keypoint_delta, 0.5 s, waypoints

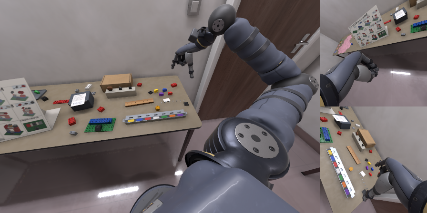R 102 245 474, 0 100 0, -67 0 74, 72, tips 15 -12 123, 15 105 124, 6 43 75, -10 40 66, -21 39 60. L -500 284 -65, 0 100 0, 67 0 -74, 0, tips 15 -41 124, 23 -50 125, 6 -49 125, -10 -41 60, -22 -40 55. Base. Head -42 46. Camera 550, 0 72 70, 100 0 0

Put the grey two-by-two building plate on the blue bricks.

R502500500496500504502500497t500500500i501500500m500500500r500500500l500500500 L501499502499501500499501500t500498499i500501500m500501499r500500499l501500499 B574499490
